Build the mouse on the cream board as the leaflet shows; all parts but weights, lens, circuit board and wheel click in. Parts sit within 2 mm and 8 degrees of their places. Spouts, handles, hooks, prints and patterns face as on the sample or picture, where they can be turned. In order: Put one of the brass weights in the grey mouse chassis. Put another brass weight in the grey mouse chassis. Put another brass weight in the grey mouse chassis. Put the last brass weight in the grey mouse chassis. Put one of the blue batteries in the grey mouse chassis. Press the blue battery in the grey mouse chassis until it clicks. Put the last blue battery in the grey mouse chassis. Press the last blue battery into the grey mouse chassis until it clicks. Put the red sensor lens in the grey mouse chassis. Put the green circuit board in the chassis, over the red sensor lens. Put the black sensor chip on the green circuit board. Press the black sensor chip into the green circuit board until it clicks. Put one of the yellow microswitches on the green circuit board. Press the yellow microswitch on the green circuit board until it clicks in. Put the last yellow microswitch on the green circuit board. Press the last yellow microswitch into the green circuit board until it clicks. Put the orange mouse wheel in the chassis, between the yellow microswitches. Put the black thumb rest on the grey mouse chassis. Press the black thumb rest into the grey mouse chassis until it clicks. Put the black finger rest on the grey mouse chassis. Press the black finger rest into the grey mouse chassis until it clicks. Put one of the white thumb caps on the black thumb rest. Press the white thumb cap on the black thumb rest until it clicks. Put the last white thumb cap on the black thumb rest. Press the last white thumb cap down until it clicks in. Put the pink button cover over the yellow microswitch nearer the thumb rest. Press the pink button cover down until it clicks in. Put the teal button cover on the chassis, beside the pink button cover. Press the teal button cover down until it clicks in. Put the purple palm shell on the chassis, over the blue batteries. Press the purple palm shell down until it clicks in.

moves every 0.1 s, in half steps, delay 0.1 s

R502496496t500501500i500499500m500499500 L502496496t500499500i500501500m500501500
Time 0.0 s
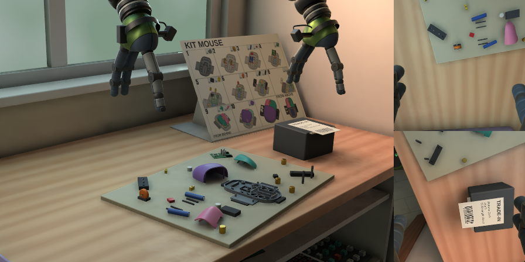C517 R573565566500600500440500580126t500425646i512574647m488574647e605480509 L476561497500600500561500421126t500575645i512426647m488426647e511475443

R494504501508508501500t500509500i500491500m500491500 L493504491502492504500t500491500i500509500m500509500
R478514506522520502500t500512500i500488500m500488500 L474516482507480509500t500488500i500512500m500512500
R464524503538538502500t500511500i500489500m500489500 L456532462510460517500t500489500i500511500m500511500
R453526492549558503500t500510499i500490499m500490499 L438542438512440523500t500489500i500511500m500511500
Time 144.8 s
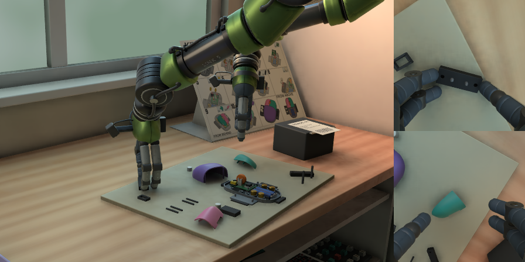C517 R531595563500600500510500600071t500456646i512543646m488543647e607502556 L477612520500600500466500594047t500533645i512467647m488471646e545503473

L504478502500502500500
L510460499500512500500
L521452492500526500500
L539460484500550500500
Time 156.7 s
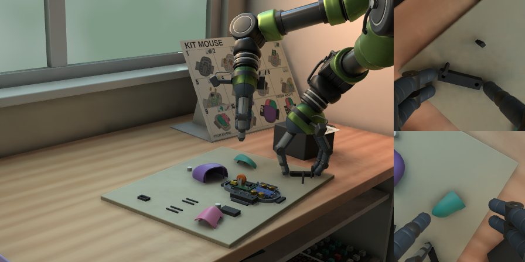C517 R531595563500600500510500600071t500456646i512543646m488543647e607502556 L565612543500600500402500482055t500537646i512465647m488464647e587514470

Lt500499500i500501500m500501500
Lt500496499i500503499m500503499
Li500504499
Lt500495499i500505499m500503499
Lm500502500
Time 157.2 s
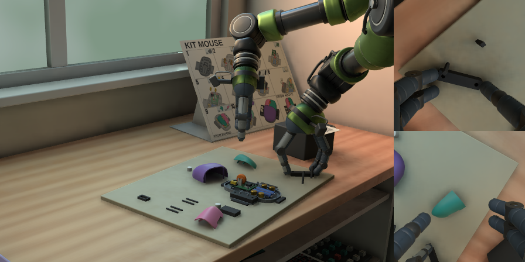C517 R531595563500600500510500599071t500456646i512543646m488543647e607502556 L565612543500600500402500482049t500534645i512467647m488469646e587514470

Lm500502500
hold
Li500506500
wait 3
L500496498
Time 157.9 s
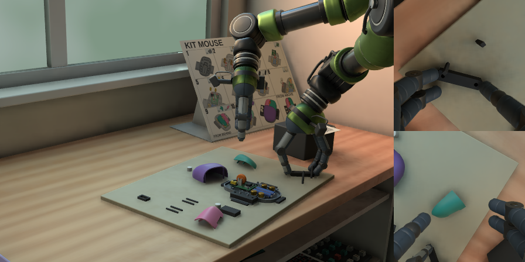C517 R531595563500600500510500599071t500456646i512543646m488543647e607502556 L565612543500600500402500482047t500533645i512467647m488471646e587514470

L500488498
L500468498
L500442498
L484434483500514500500
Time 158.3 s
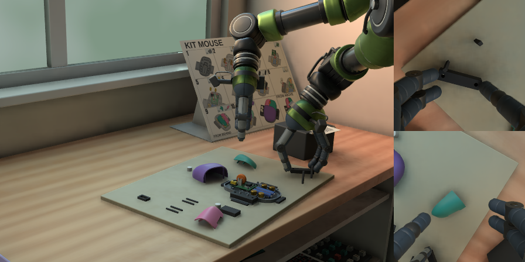C517 R531595563500600500510500599071t500456646i512543646m488543647e607502556 L565608543500600500402500482047t500533645i512467647m488471646e587515469

L456444458500538500500
L429466430500562502500
L412482416500576502500
L412498418500576502500
